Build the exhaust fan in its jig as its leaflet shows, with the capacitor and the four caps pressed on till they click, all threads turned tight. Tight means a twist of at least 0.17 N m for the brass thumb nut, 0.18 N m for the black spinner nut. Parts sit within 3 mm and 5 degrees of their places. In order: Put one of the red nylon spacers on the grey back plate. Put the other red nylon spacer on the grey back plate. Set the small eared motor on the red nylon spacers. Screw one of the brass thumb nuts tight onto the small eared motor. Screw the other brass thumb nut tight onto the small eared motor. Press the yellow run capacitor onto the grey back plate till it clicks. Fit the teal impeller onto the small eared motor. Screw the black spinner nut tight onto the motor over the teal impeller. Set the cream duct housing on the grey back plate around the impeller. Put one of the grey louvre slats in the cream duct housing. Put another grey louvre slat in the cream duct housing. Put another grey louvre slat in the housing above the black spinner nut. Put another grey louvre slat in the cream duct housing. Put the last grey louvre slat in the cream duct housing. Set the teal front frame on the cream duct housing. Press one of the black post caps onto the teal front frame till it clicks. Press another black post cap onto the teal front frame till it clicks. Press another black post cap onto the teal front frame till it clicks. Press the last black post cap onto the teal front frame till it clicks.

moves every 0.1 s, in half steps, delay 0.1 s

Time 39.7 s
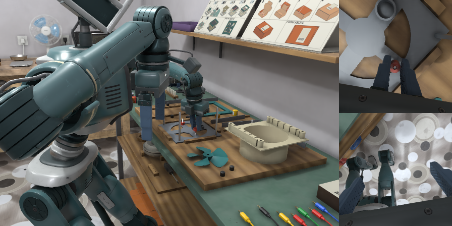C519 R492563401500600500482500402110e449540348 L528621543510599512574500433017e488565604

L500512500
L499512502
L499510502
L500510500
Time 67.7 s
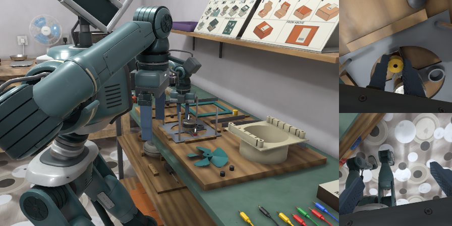C519 R492563401500600500482500402110e449539348 L515621572500600500593500464024e456541612

L500500500502612501500e499506502
L500500500500612500500
L500500500500612500500
L500500500500612500500
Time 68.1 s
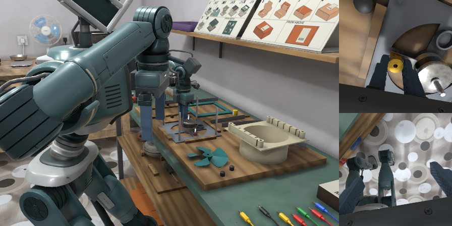C519 R492563401500600500482500402110e449540348 L515621572500600499538500408024e456541612

L500500500502612501500
L500500500502612501500
L500500500500612500500
L500500500500612500500e496504502
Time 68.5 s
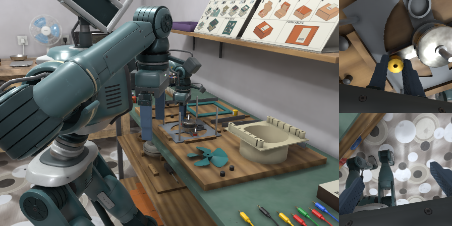C519 R492563401500600500482500402110e449540348 L515621572499600500459499409024e456541612

L500500500500612500500
L500500500500612500500
L500500500502612501500
L500500500502612501500
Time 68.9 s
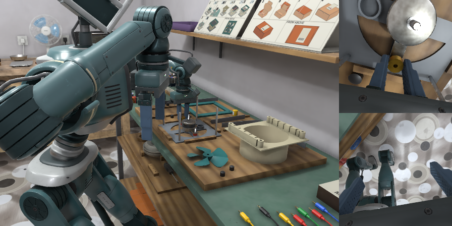C519 R492563401500600500482500402110e449539348 L515621572500600500406500466024e456541612

L500500500500612500500
L500500500500612500500
L500500500502612501500
L500500500502612501500e503506500
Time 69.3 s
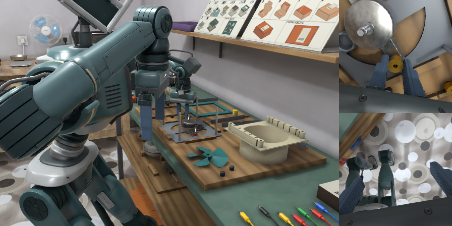C519 R492563401500600500482500402110e449539348 L515621572500600500411500545024e456540612

L500500500502612501500
L500500500502612501500
L500500500502612501500
L500500500502612501500
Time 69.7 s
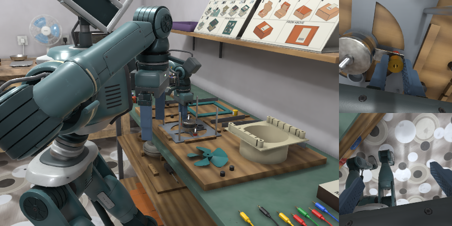C519 R492563401500600500482500402110e449540348 L515621572500600499471501596024e456540612

L500500500502604501500
L500500500502566501500
L500500500502526501500
hold
